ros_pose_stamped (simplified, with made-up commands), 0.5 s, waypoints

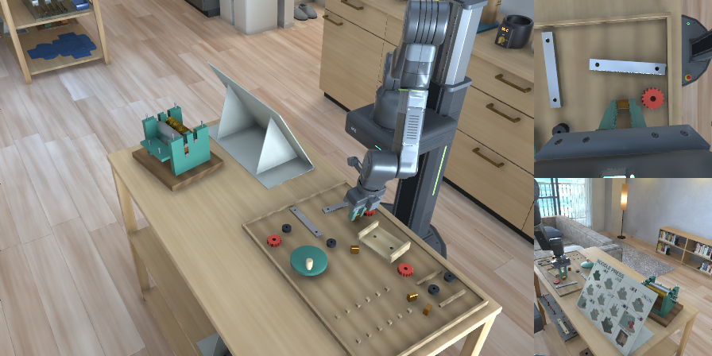R 419 247 35, 0 -24 -97, -100 -3 0, 21. Base. Camera 1235 1060 1073, -41 -66 -63, -85 53 0
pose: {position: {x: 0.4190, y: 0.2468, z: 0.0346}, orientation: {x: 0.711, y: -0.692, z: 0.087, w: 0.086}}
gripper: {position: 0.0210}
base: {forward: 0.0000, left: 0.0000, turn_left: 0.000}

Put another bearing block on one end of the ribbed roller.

pose: {position: {x: 0.5432, y: 0.1261, z: 0.1114}, orientation: {x: 0.724, y: -0.684, z: 0.069, w: 0.064}}
gripper: {position: 0.0087}
base: {forward: 0.0000, left: -0.0001, turn_left: 0.000}
